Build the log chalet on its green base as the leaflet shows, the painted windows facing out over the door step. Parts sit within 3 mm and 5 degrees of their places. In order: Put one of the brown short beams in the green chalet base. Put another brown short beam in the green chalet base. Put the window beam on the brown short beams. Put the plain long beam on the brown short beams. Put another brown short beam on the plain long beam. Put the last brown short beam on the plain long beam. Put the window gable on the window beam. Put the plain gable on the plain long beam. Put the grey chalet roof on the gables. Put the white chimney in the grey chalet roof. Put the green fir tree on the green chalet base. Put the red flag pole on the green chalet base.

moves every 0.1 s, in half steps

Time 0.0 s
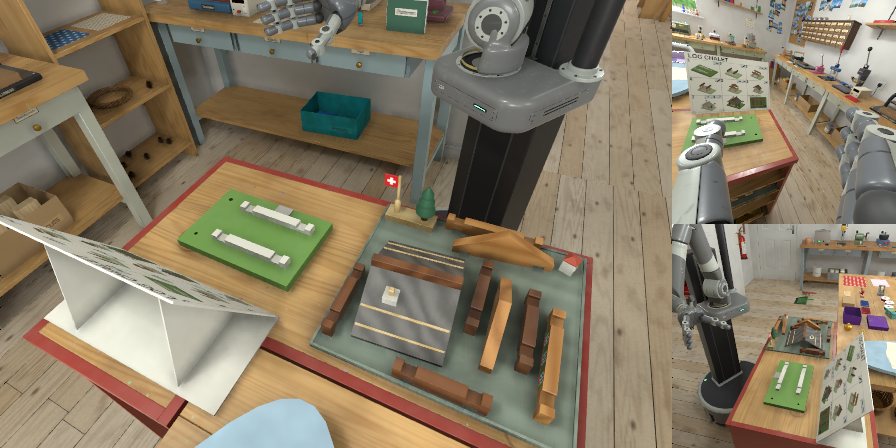C546 R468583479422522441438484577152t500408676i530590678m500590678r470590678e564484488

hold
Ri500503499r500503499
Ri500513494r500513494
Ri500520490r500520490
Ri500527483r500527483
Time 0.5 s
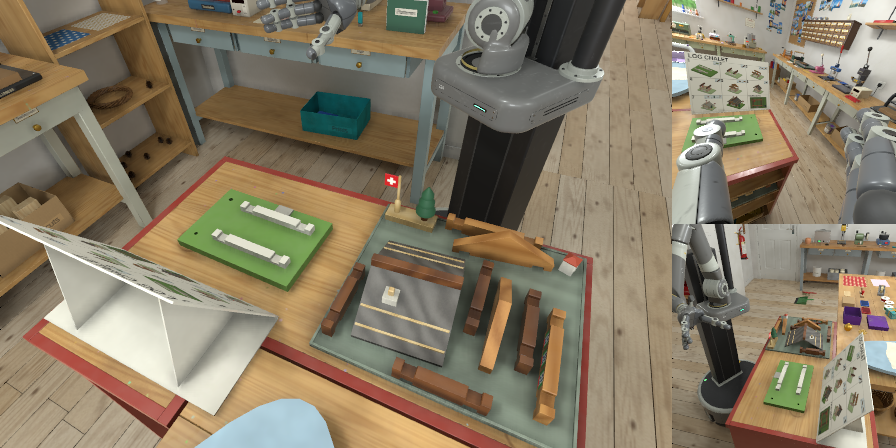C546 R468583479422522441438484577152t500408676i530606671m500590678r470606671e564484488

Ri500521485r500521485
Ri500514489r500514489
Ri500507494r500507494
hold
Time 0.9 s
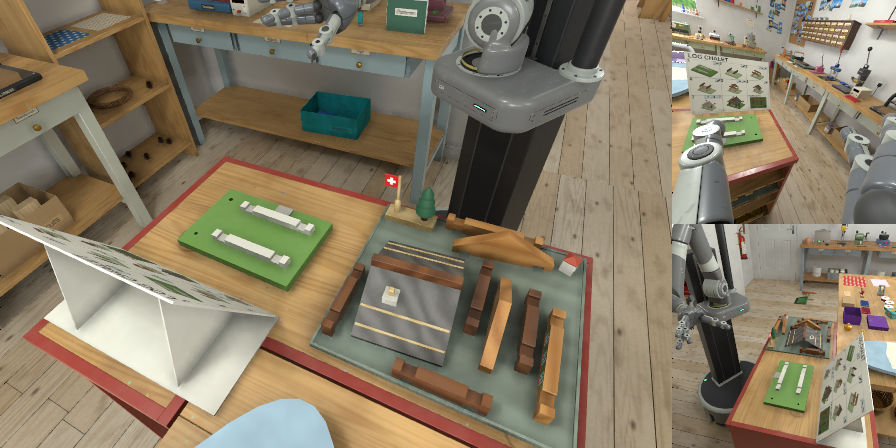C546 R468583479422522441438484577152t500407676i530624658m500590678r470624658e564484488

Rt500501500m500499500
R503492492502498498500t500509500m500491500
R507480477503494495500t500512500m500488500
R513476454505490493500t500511499m500489499
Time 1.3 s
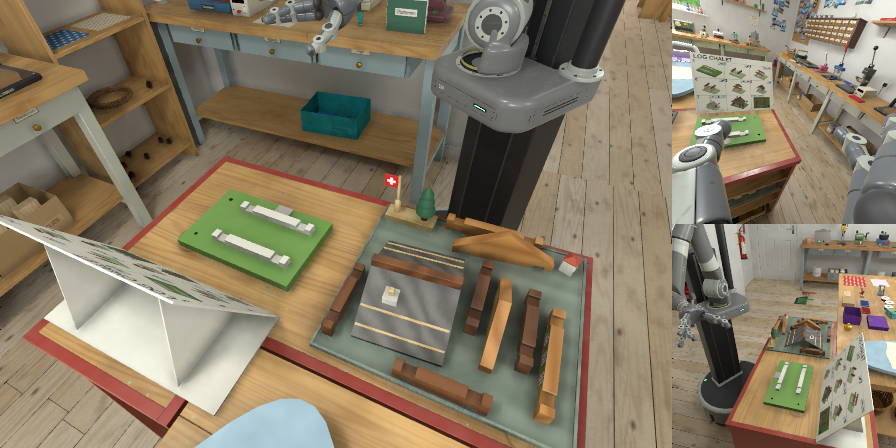C546 R469581475424525440435484575139t500417677i530624657m500579679r470624657e567483486

R521482432508484489500t500509499m500490499
R526490417512480486500t500507500m500489500
R532498411514476486500t500507500m500488500
R535504406516474484500t500507500m500488500
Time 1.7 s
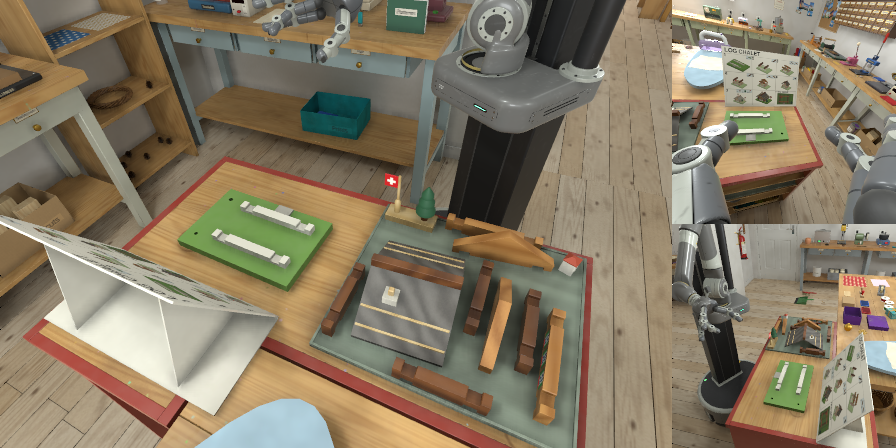C546 R475580457438538431423485562116t500426676i530625657m500566678r470625657e579482478

R537508406516474484500t500507500m500488500
R539510407518474485500t500508500m500488500
R541514409520474487500t500508499m500488500
R542516413520472487500t500509499m500488500
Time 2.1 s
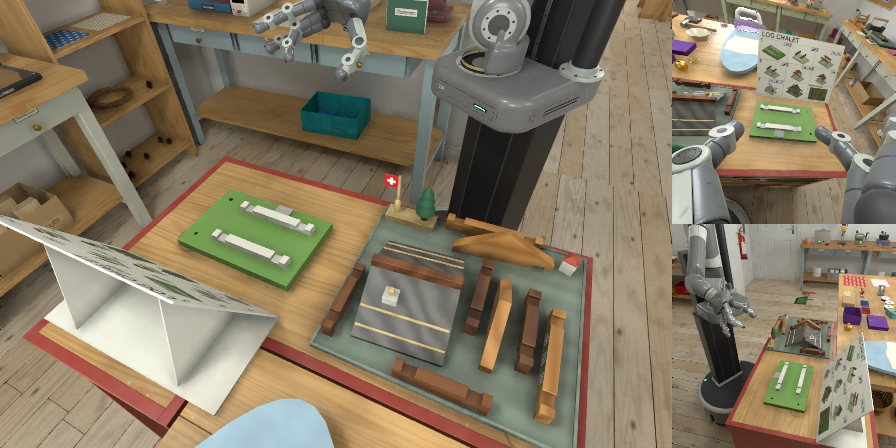C546 R484583436457554428411487544093t500435676i530625657m500551678r470625657e588482474

R541516417521472489500t500509500m500495500
R539518422521472489500t500509500m500495500
R540520426521472491500t500510500
R538520428521472493500t500510500
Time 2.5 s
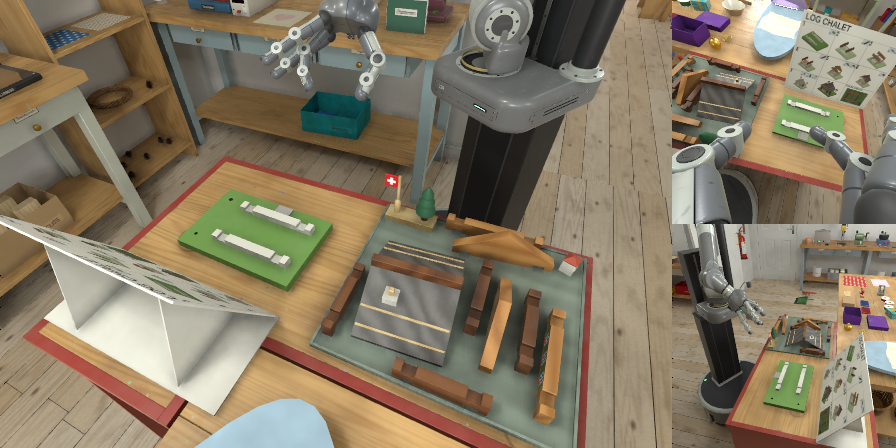C546 R493587419476568430403489522077t500445676i530625657m500545678r470625657e589482473

R537520432523472493500t500510500
R535522436523474495500t500503500i500499501m500493499r500499501
R532524439522474497500t500511499i500494505m500479496r500494505
R530524443522472497500t500503500i500500501m500496500r500500501
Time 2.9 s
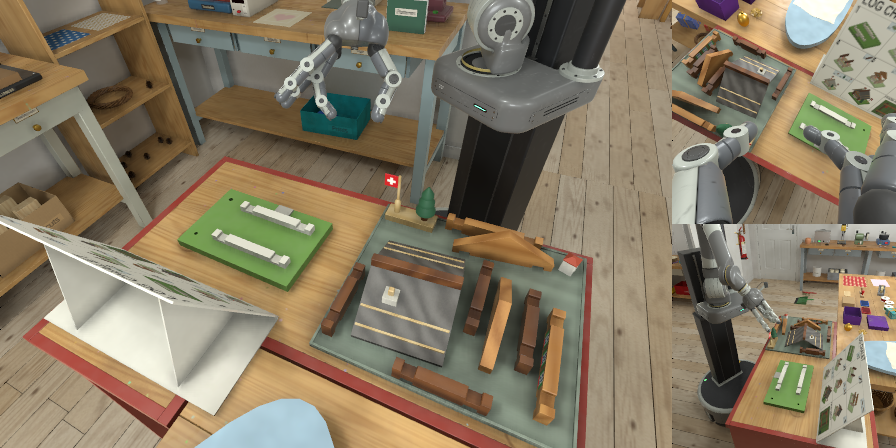C546 R501593405493580440400491500055t500454676i530622659m500533676r470622659e585482472

R525524446524472499500i500502499m500507501r500502499
R523524448524472501500
R521526448522474501500
R517526451522474501500
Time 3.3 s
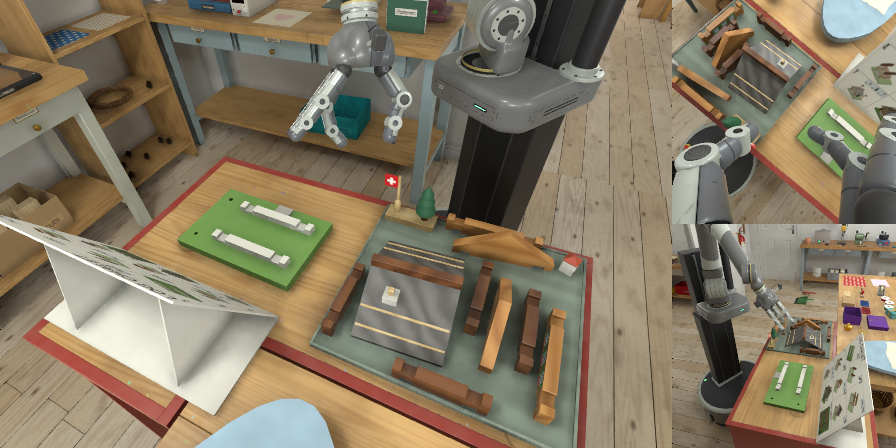C546 R506599394504589455403493478066t500454676i530623658m500543678r470623658e574482471

R513528452523472503500i500502498r500502498
R508528454523472507500
R506528455521472507500e428518480
R501528453521472507500
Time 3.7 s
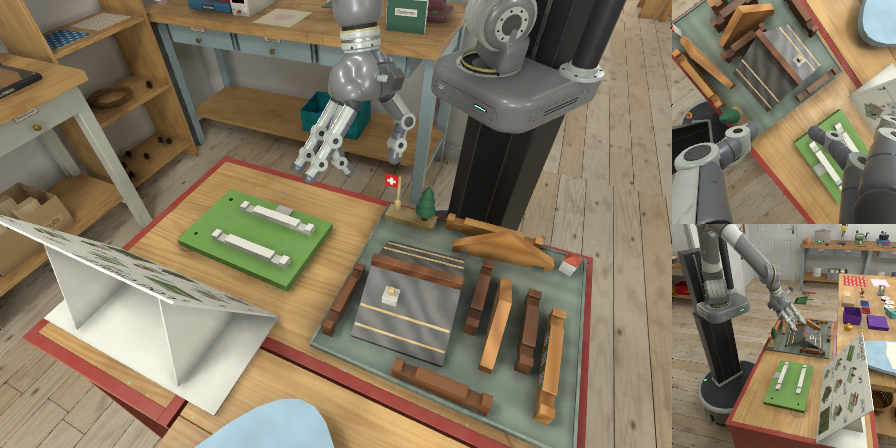C546 R508605384508596472410495456066t500454676i530623659m500543678r470623659e558485467

R495530454522474509500
R495532452520472511500
R491534453520472513500
R487534451520472513500
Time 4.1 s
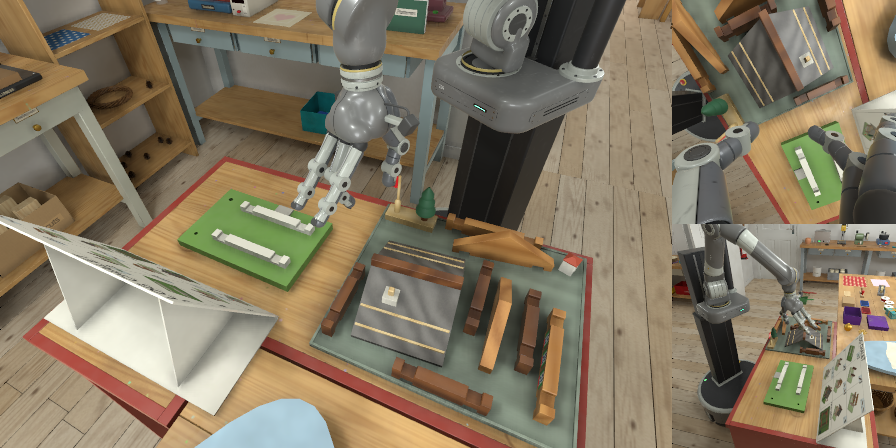C546 R506613374505599489422497438066t500454676i530623659m500544678r470623659e545491457

R483534450518472516500
R480536448516472516500
R478538447516472516500
R474540443517472518500
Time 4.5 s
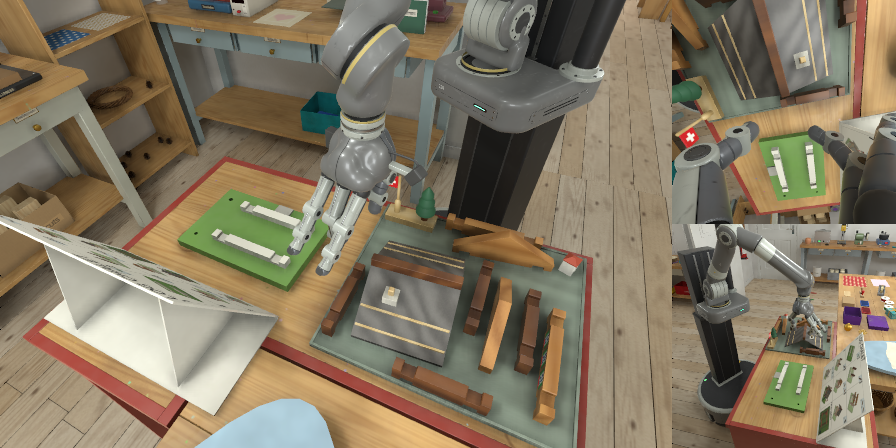C546 R501621362495600503437499422066t500454676i530623659m500544678r470623659e537501442

R473542441515472518500
R474544443513474518500
R474544449510478517500
R480540458506482513500
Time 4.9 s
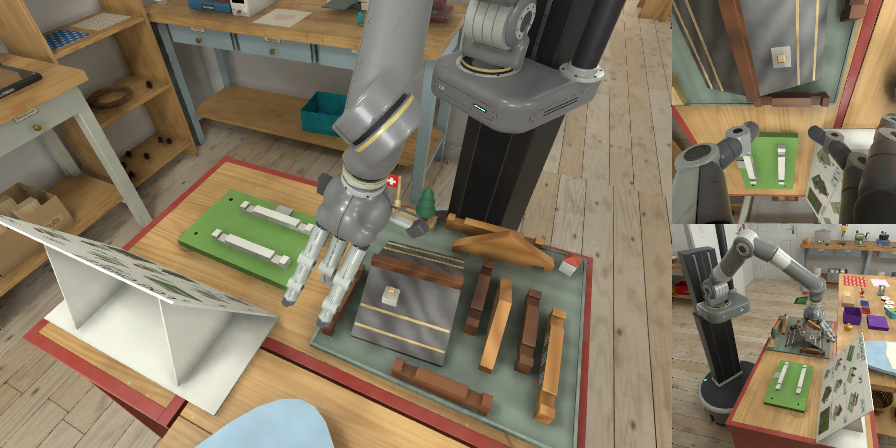C546 R495630350482598510452501412066t500454676i530623659m500544678r470623659e534512426

R486536474503488510500
R492522489501494506500
R497508496
hold
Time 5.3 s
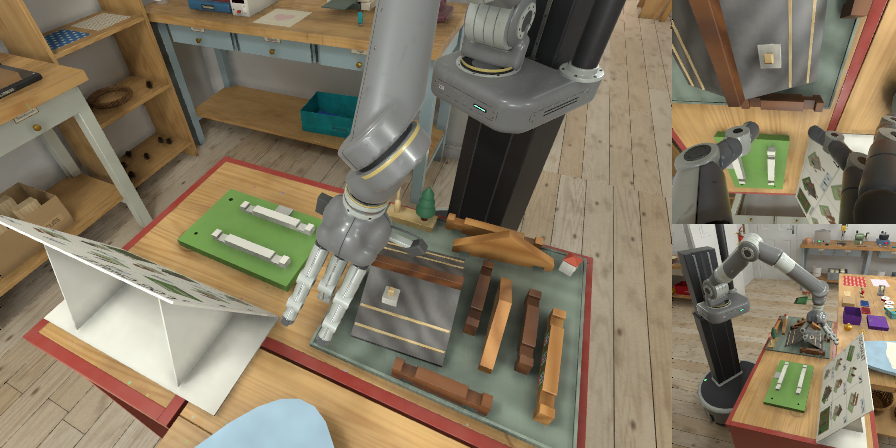C546 R494635348478597511456500410066t500454676i530623659m500544678r470623659e533516421

hold
hold
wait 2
R500516500
R502534500
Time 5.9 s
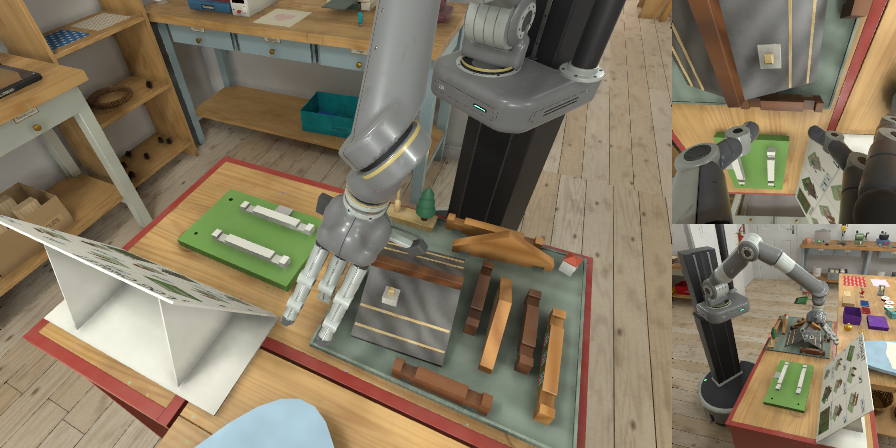C546 R494636348478597510456500410066t500454676i530623659m500544678r470623659e533516421

R504548501
R504550499500498500500
R502544502
R500528500e489514495
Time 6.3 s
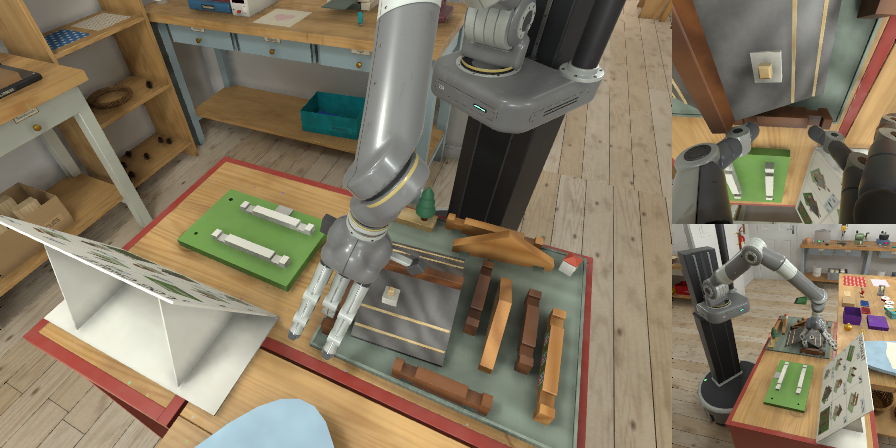C546 R495646348478597511456500410066t500454676i530623659m500544678r470623659e532521417

R502514500
hold
hold
Rt500508500i500502498m500492500r500502498
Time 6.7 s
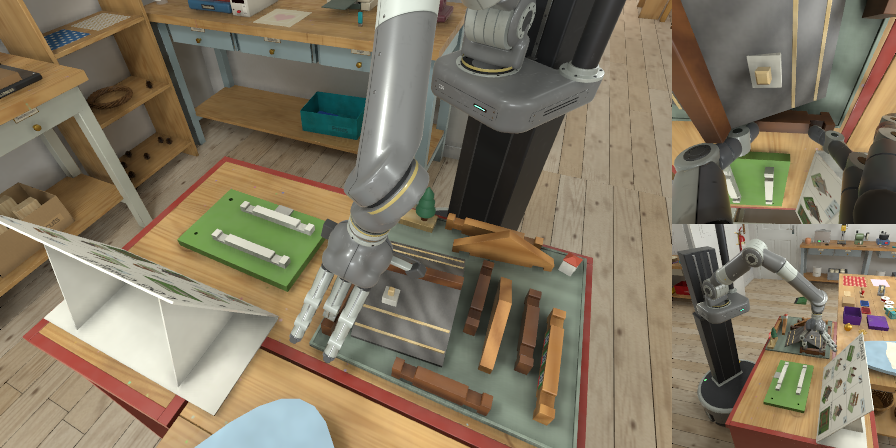C546 R495648348478597511456500410066t500454676i530623659m500543678r470623659e531522417

Rt500502500m500497500
Rt500506499i500499500m500493499r500499500
Rt500506499i500498502m500492499r500498502
Rt500507499i500497503m500491499r500497503
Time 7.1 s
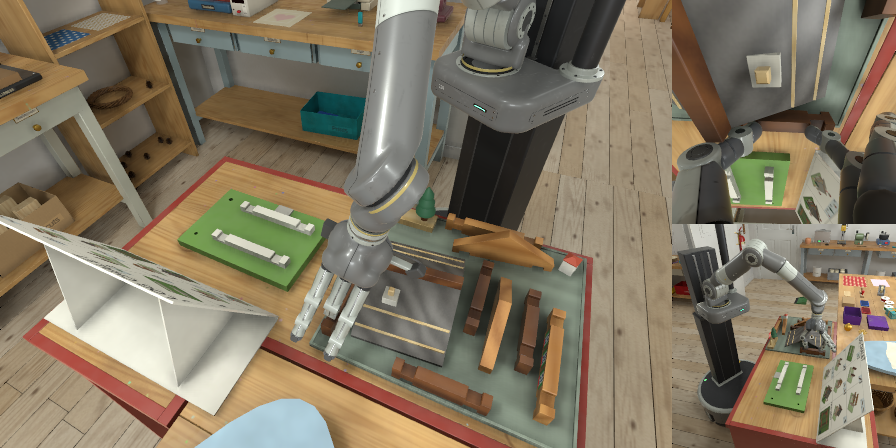C546 R495647348478597510457500410055t500459675i530619662m500538677r470619662e531522417

Rt500507499i500497502m500490499r500497502
Rt500506499i500496503m500490498r500496503
Rt500507499i500495503m500489498r500495503
Ri500493505m500488498r500493505
R498494502t500508499i500492505m500487497r500492505
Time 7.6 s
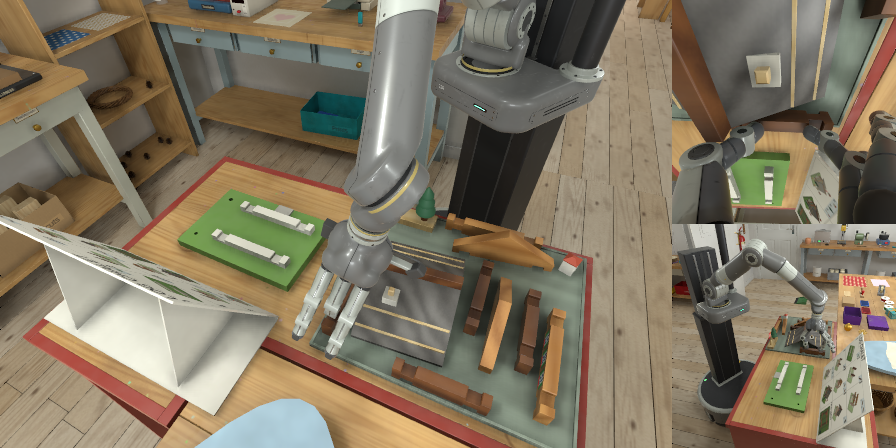C546 R495647347478597510457500410052t500461675i530613667m500536677r470613667e531522417

R498478502t500509499i500492505m500486497r500492505
R493458507t500510498i500492505m500485496r500492505
R486444518i500492504r500492504
R473442536
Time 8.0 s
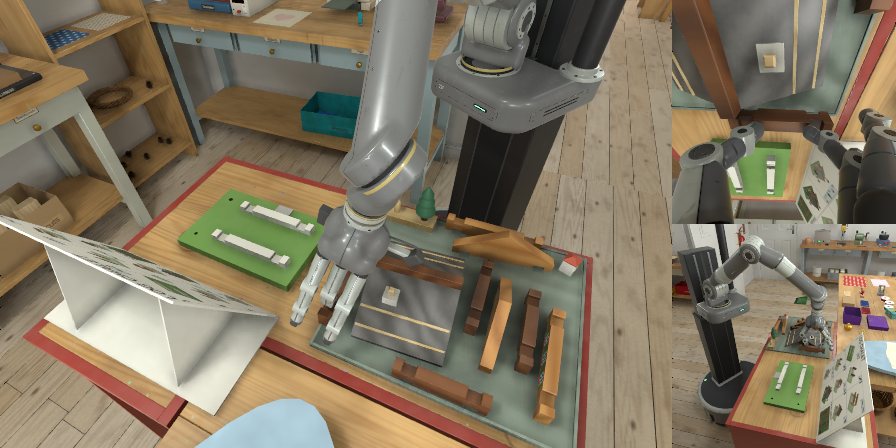C546 R493640349478597510457500410052t500461676i530603673m500536678r470603673e532517421

R457448555500502500500i500495503r500495503
R445458567i500495502r500495502
R438470574502502500500
R436484576502502498500
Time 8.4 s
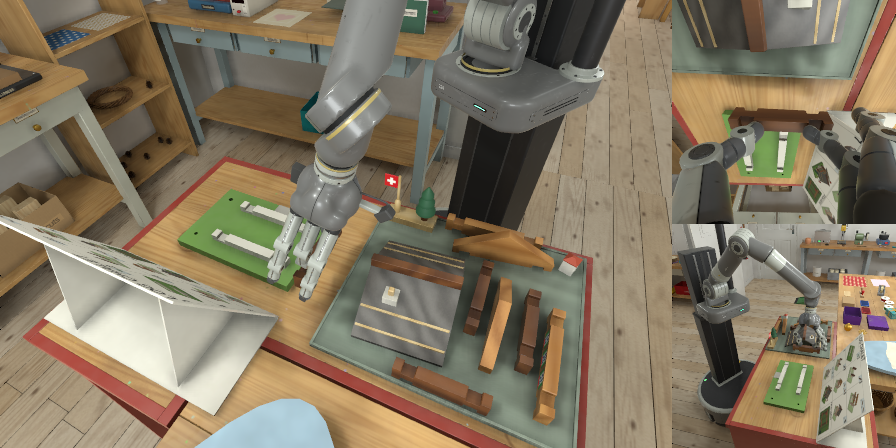C546 R482630363478597510456500410052t500461676i530596676m500536678r470596676e531510432

R436494576e478490546
R442508571502502500500e475496540
R450520560
R464530544500502500500
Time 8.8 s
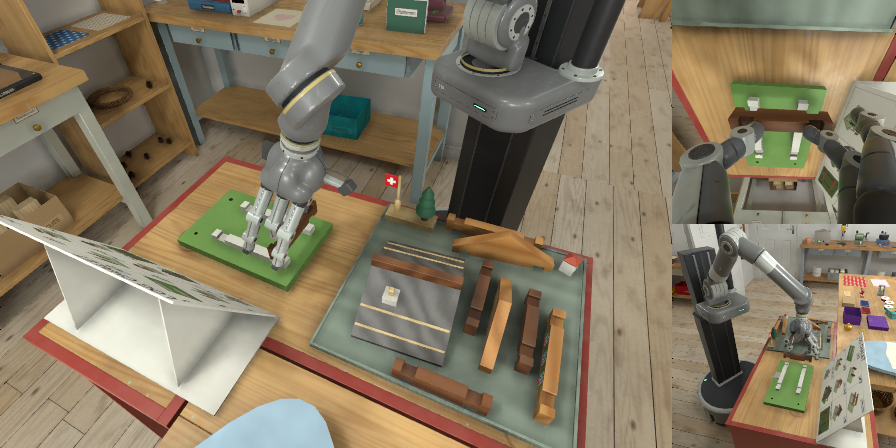C546 R469632379479597511455500411052t500461676i530595676m500536678r470595676e526508440

R479534525
R492526511
hold
hold
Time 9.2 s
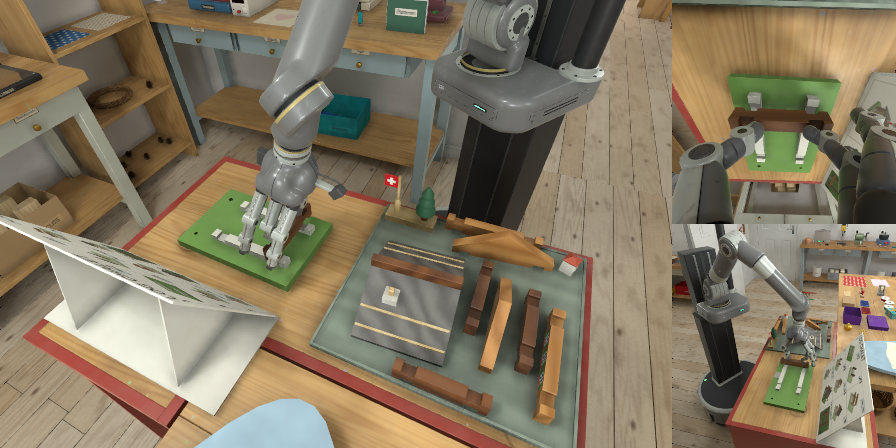C546 R467637382479597511454500411052t500461676i530595676m500536678r470595676e524510441

hold
hold
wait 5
R498508498
R498516498
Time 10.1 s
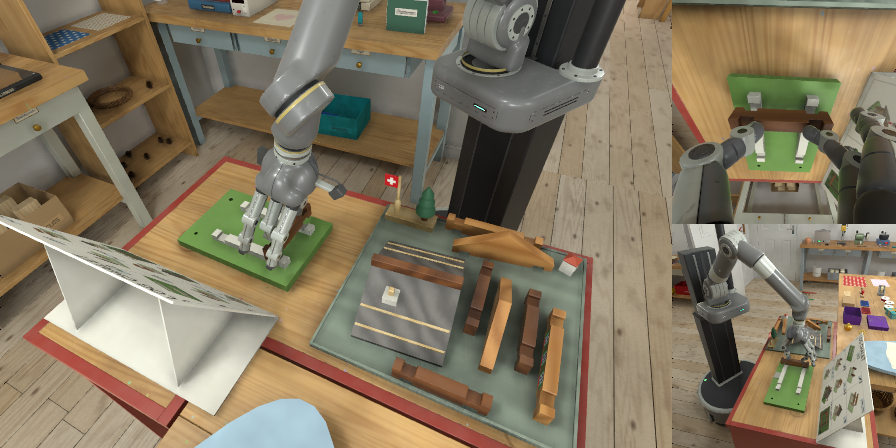C546 R466637382479597511454500411052t500461676i530595676m500536678r470595676e523511440

R498516498
R500512498
R500512500
R500512500
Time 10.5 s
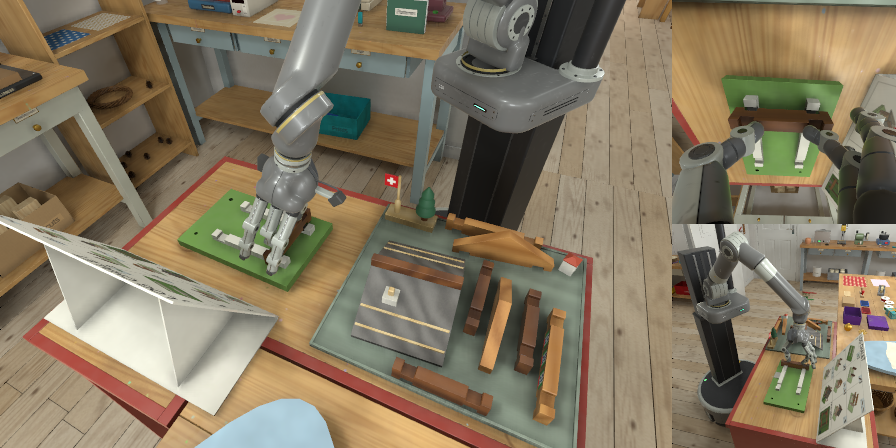C546 R466641382479597511454500411052t500461676i530595676m500536678r470595676e522512439

R500510500
R502510500
R502512500
R500512500
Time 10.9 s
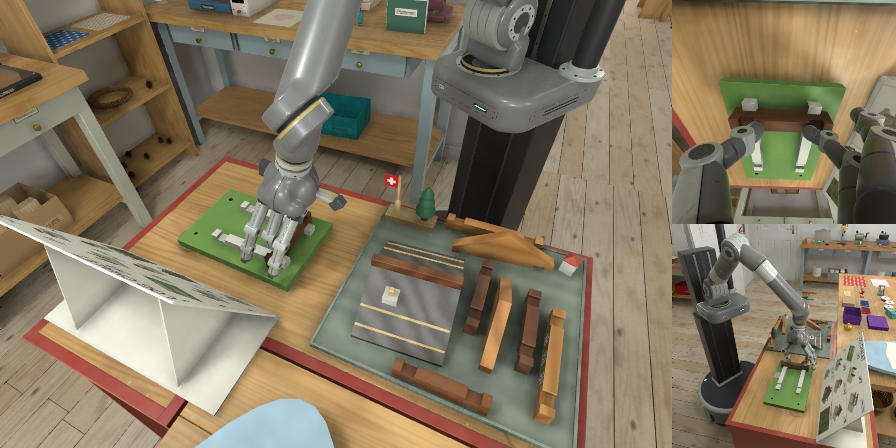C546 R466643382479597511454500411052t500461676i530595676m500536678r470595676e522513438

hold
hold
R500502500
Rt500506499i500507497m500490498r500507497
Rt500499500i500520489m500501500r500520489
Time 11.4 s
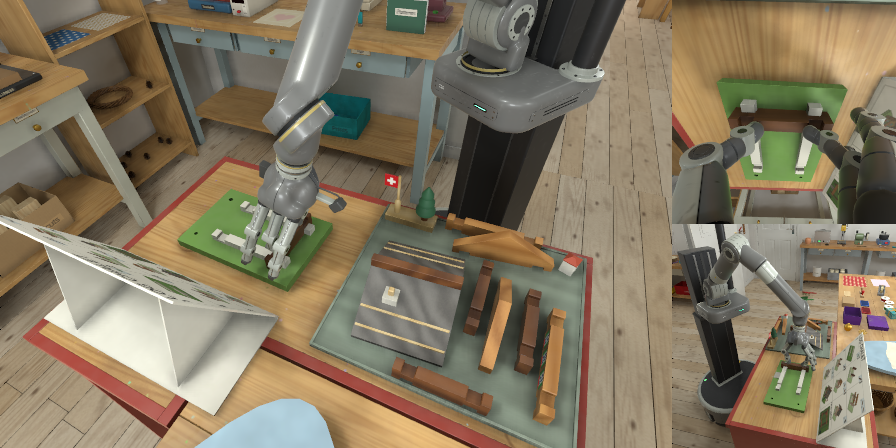C546 R466644381479597511454500411052t500460676i530596675m500536677r470596675e521514438

Rt500494500i500523486m500507500r500523486
Rt500493501i500521485m500509501r500521485
Rt500492501i500513490r500513490
Rt500493500
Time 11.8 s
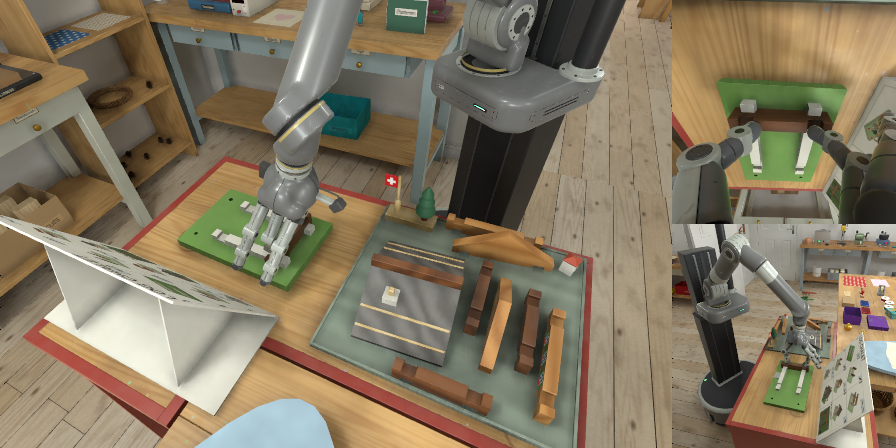C546 R466644381479597511454500411064t500456676i530622659m500544678r470622659e521514438

Rm500501500
hold
Rt500498500
hold
Rt500502500
Rt500503500
R500496500
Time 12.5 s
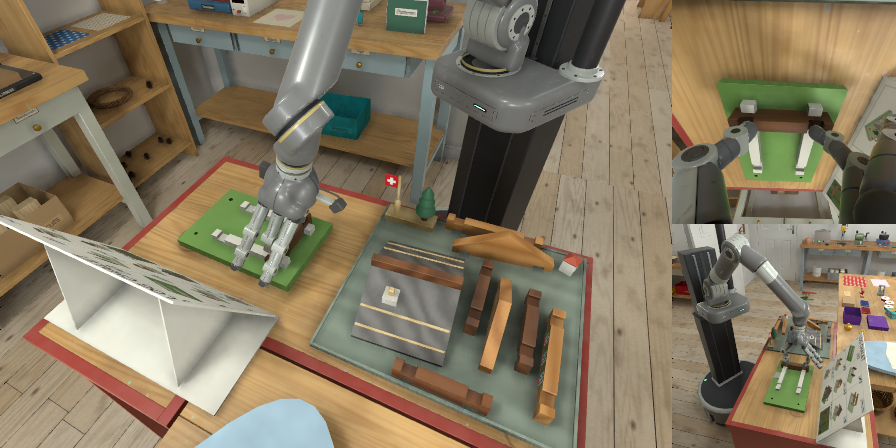C546 R466644381479597511454500411069t500452676i530625657m500544678r470625657e521514438

R500482500
R504466499
R523456491498500498500
R542452480497500494500
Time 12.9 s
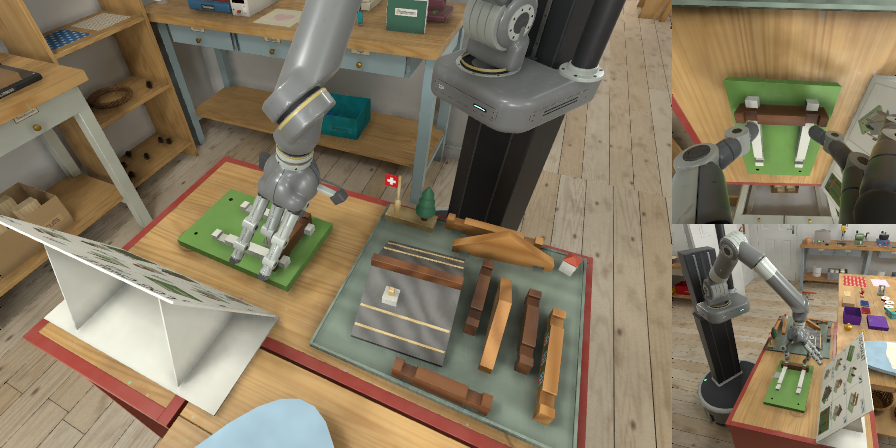C546 R468638381479597510454500411068t500453676i530625657m500544678r470625657e524510440

R564456468497500492500
R579466460497500490500
R589474457496498488500
R590482455494498489500
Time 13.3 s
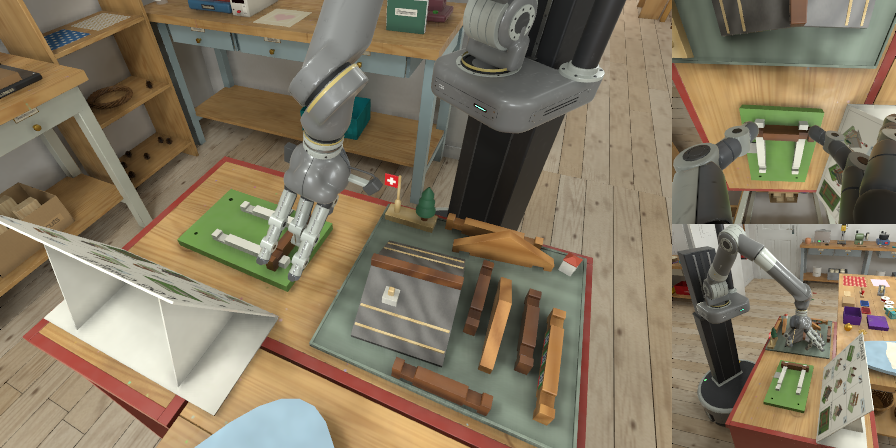C546 R485630372486599507455500411068t500453676i530625657m500544678r470625657e530505440

R589486457494500489500
R590490455494500487500
R590492455494498487500e507498493
R593494456494498489500e507500491
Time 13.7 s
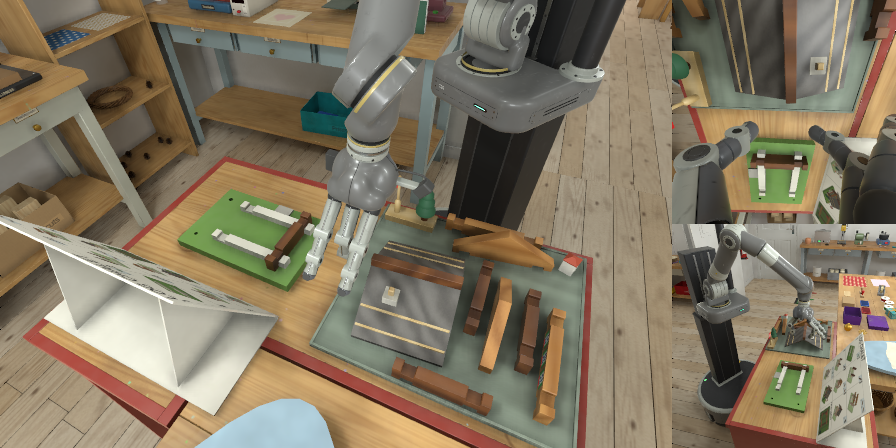C546 R505627362494600503456500410068t500453676i530625657m500544678r470625657e534503439

R593498456494500489500
R590500455494498487500
R590502455494498487500
R591504457494500489500
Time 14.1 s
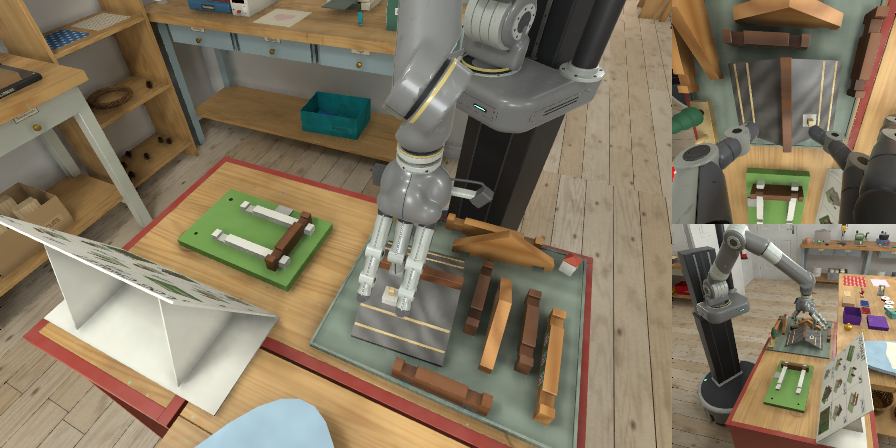C546 R525627352503600499456500410068t500453676i530625657m500544678r470625657e536504435

R593506456494498489500
R593508456494498487500
R591510457494500487500
R589512457494500489500
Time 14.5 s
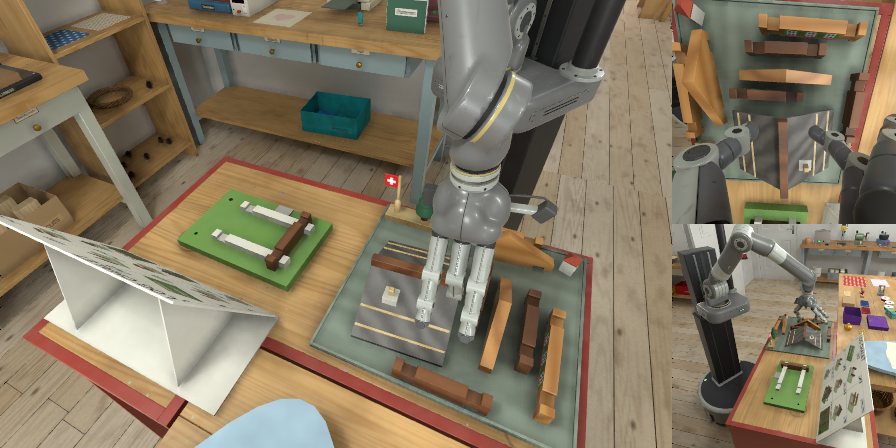C546 R546629342511599495457500410068t500453676i530625657m500544678r470625657e538506429

R591518459494498489500
R587522459492498489500
R576526465494500489500
R564528470495500491500
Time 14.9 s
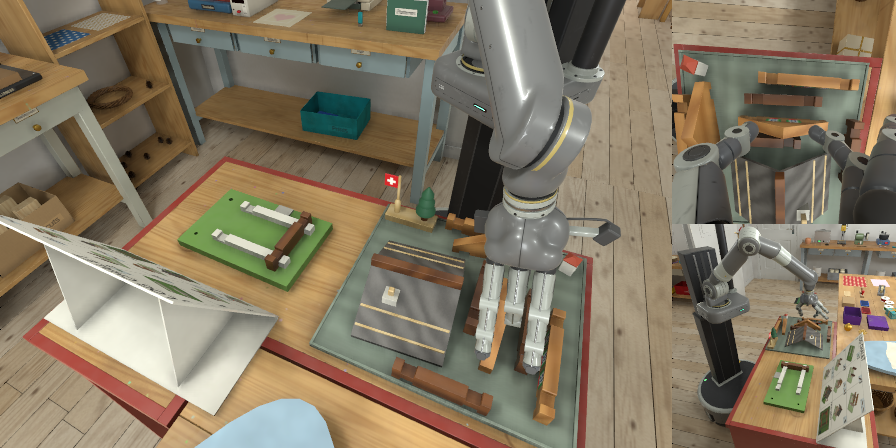C546 R565634334519598492458501409068t500453676i530625657m500544678r470625657e540511421

R544530480e495526477
R525528488497500496500e491522483
R509516495
R502506500
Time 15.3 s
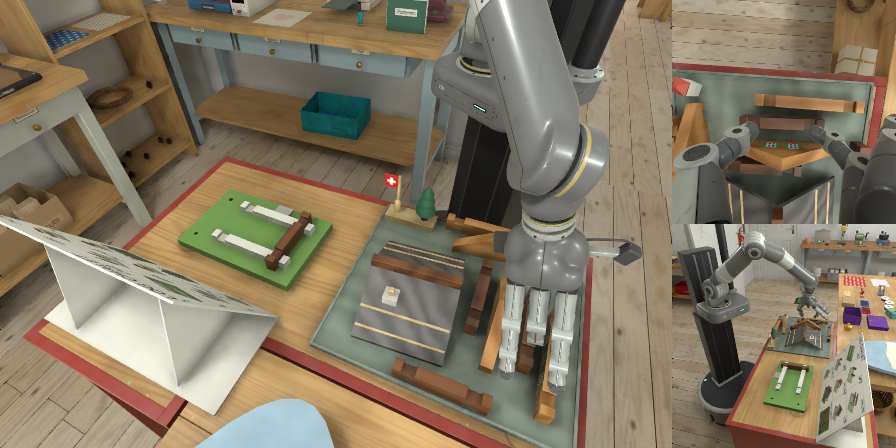C546 R572639330522597490458500409068t500453676i530625657m500544678r470625657e540516416

hold
hold
hold
hold
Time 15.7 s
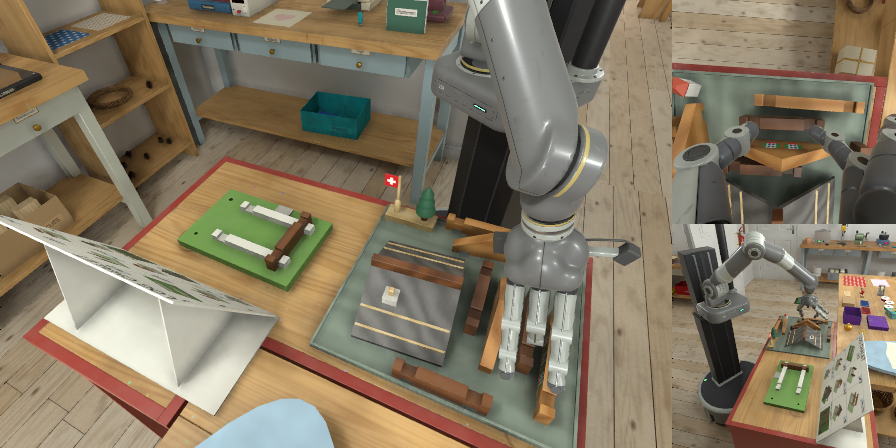C546 R572639330522597490458500409068t500453676i530625657m500544678r470625657e540516416

R500510502
R500522502
R500530500
R500532500
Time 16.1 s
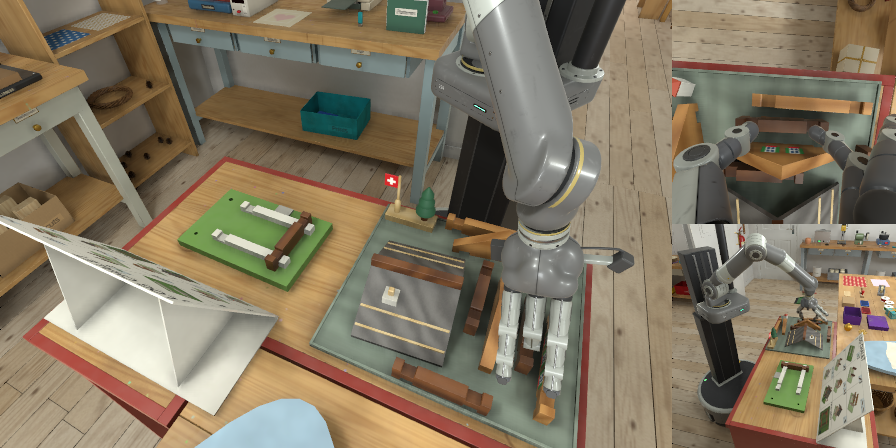C546 R572644330522597490458500409068t500453676i530625657m500544678r470625657e539518415

R500526500
R500518502
hold
R500502500
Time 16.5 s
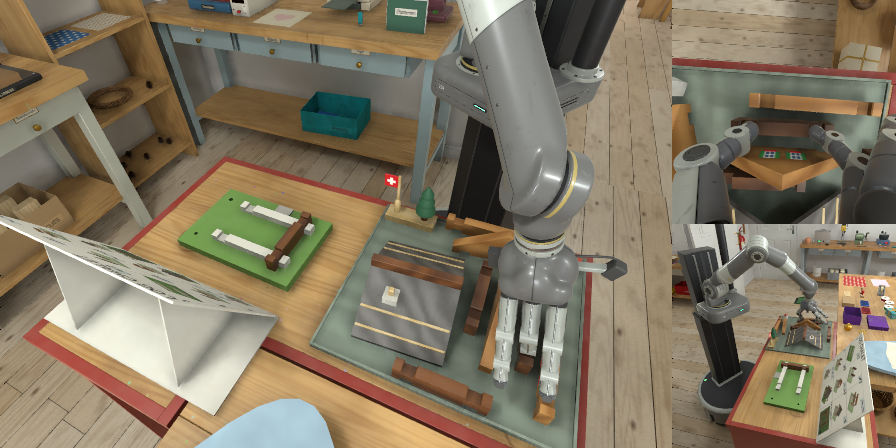C546 R572648330522597490458500409068t500453676i530625657m500544678r470625657e539520413

R500500500
hold
Rm500496500
R500500500m500489500
Rt500503500i500499501m500495499r500499501
Rt500506500i500497503m500495499r500497503
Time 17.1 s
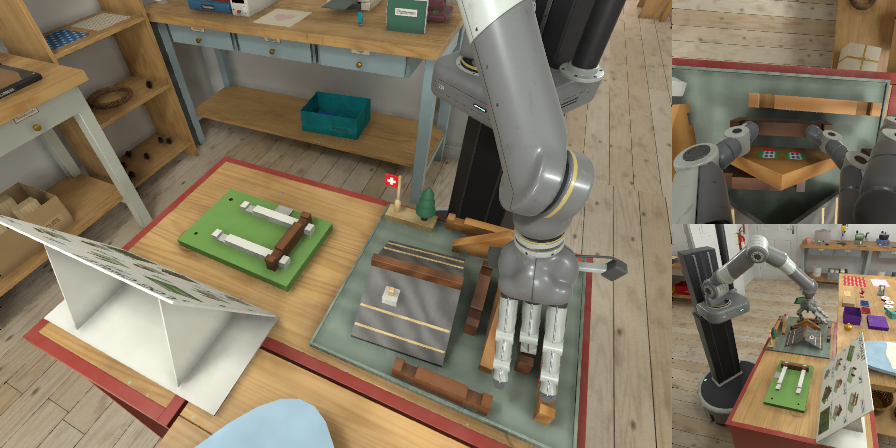C546 R572648330522597490458500409063t500453676i530625657m500540678r470625657e539520413

Rt500508499i500495504m500494498r500495504
Rt500508499i500495505m500493499r500495505
Rt500508499i500495504m500491499r500495504
Rt500507500i500494505m500490499r500494505
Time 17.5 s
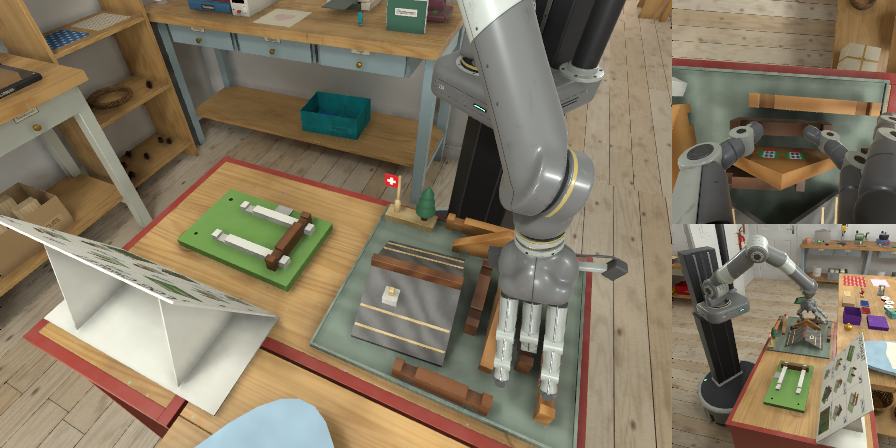C546 R572648330522597490458500409053t500460675i530619662m500536677r470619662e539519413

Rt500506499m500490498
R500500502t500507499i500498502m500489498r500498502
R500486500i500498501m500488498r500498501
R500466500t500508498i500497502m500487497r500497502
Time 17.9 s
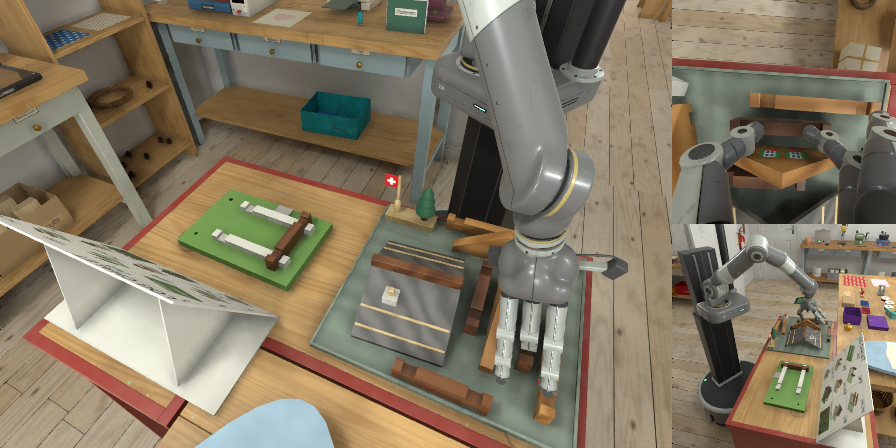C546 R572647330522597490458500409052t500461675i530613667m500536678r470613667e539519414

R498440500t500509498i500496503m500485496r500496503
R491424505t500510498i500493504m500484496r500493504
R470420516i500495503r500495503
R445424528
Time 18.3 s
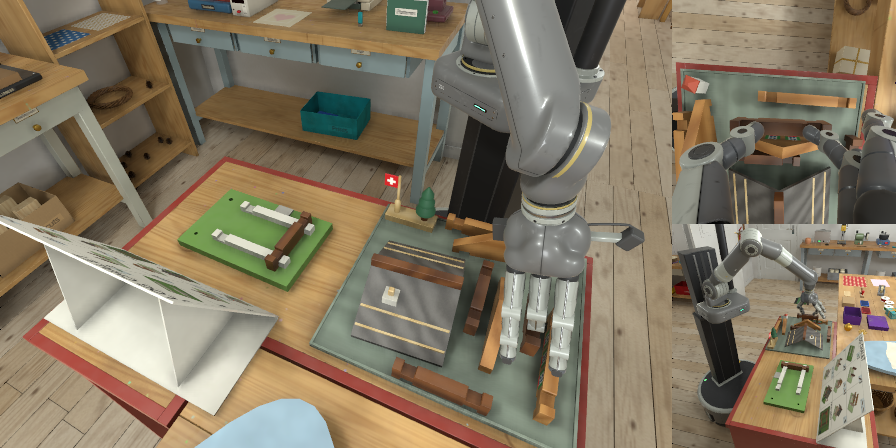C546 R569631332522597490458500409052t500461675i530606671m500536678r470606671e540511421

R426438535i500495503r500495503
R415452541
R409462543
R406470546e473486552
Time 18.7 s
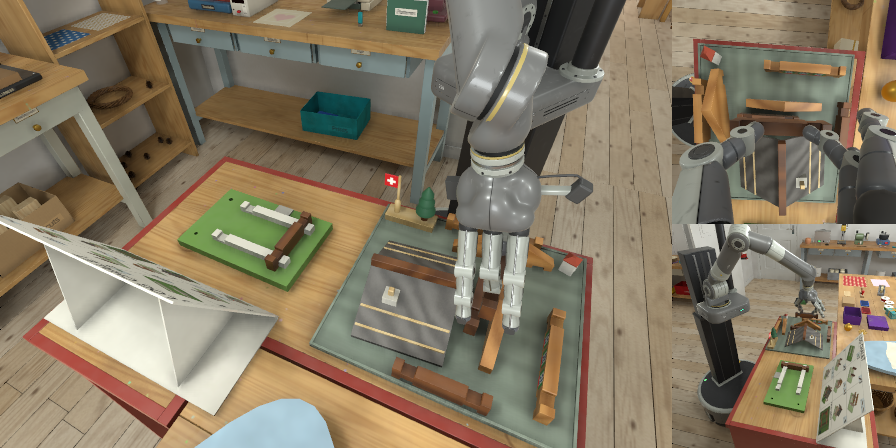C546 R551620341522597489458499409052t500461675i530602674m500536678r470602674e536504434

R406476548502502500500e473492548
R406480548
R404484546
R404488546
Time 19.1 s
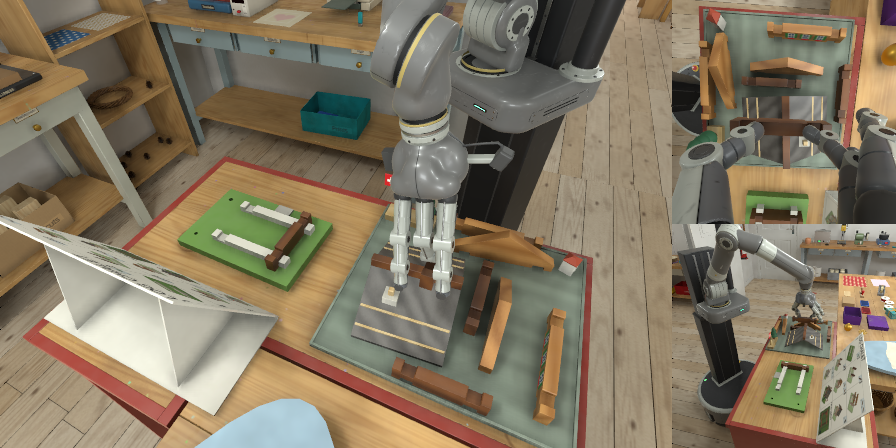C546 R530615351522597489457500410052t500461675i530601674m500536678r470601674e531503445

R404490546500502500500
R404492548
R404496548
R404498548
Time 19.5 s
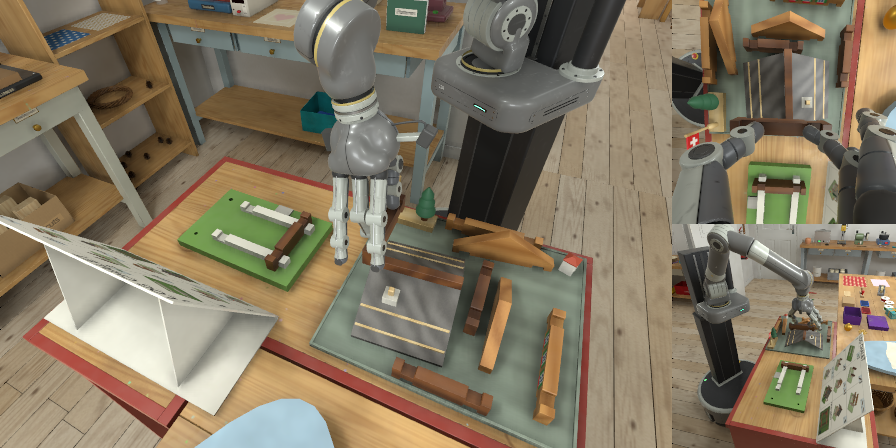C546 R509614362522597489456499410052t500461675i530601674m500536678r470601674e526503452

R404500546502502500500
R404502546e467520523
R404506546e465524523
R404508548e466524519
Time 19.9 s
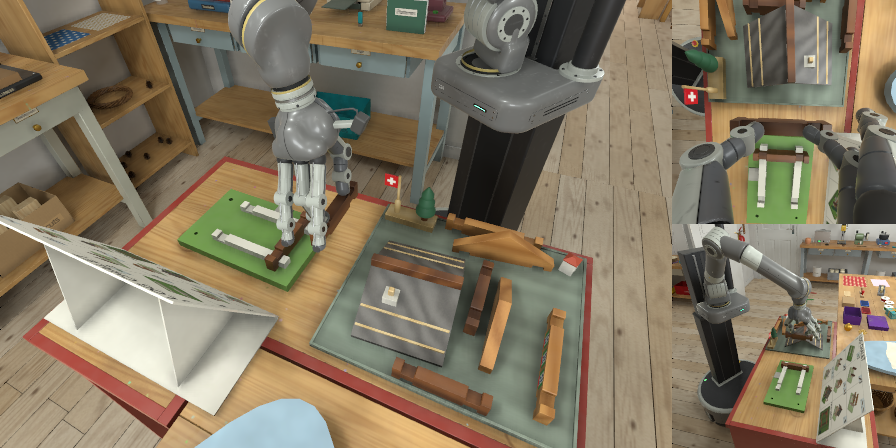C546 R488614372522597489456500410052t500461675i530601674m500536678r470601674e519508457

R406510548e468526517
R406512546500502502500e466530515
R406516546
R404520548
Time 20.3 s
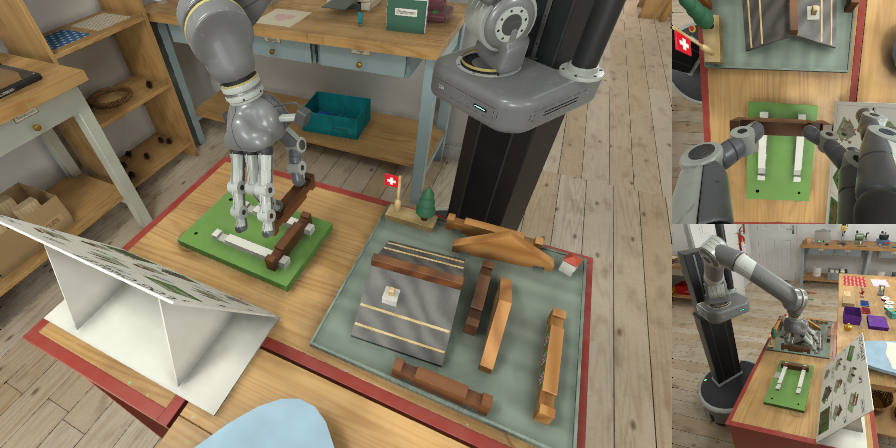C546 R467617382522597489455500411052t500461675i530601674m500536678r470601674e511515461

R408526546
R409530543500502500500
R411538543
R415546543
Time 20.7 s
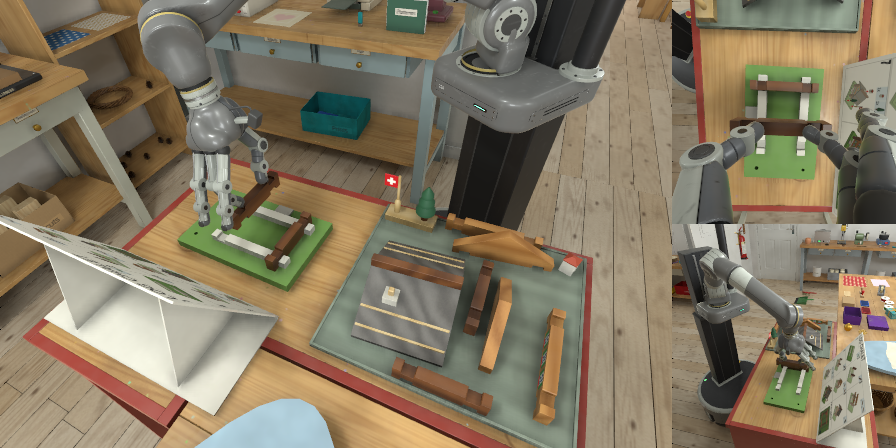C546 R447623392522597489454500411052t500461675i530601674m500536678r470601674e503526461

R430552534
R447556526
R470550514
R487540506
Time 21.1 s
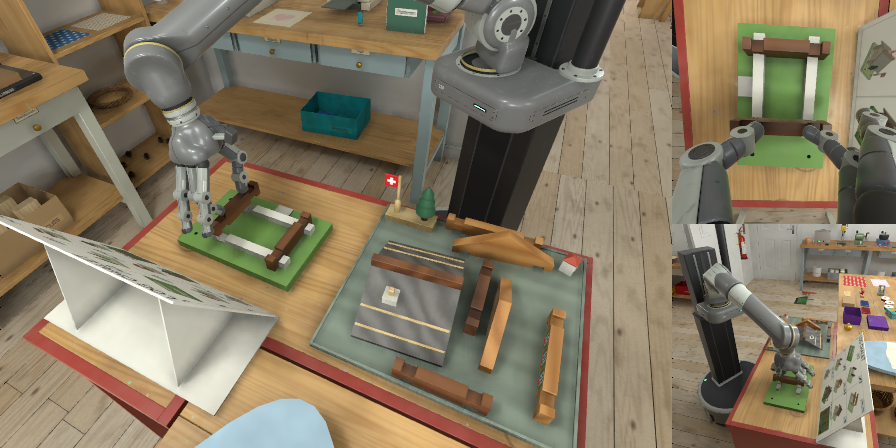C546 R435635399523597489454500411052t500461675i530601674m500536678r470601674e496538460

R496520503500502502500
R500506500
R500498500500500502500
hold
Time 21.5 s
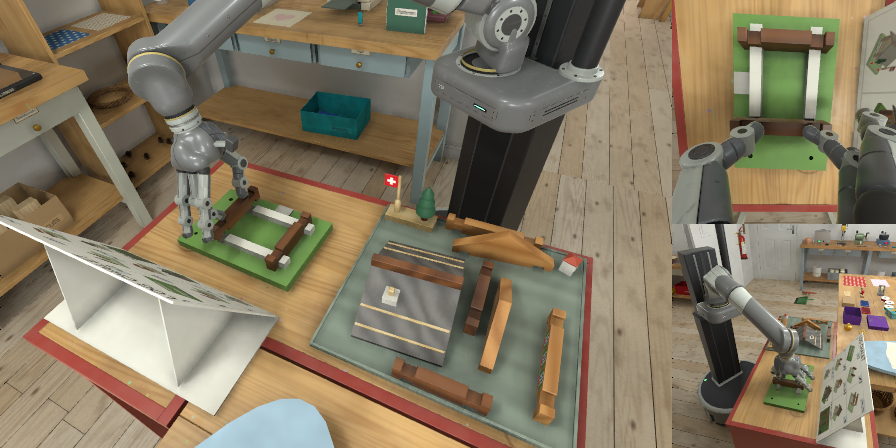C546 R434638399522597489454500411052t500461675i530601674m500536678r470601674e496539460

hold
hold
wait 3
R500504498
R498508498
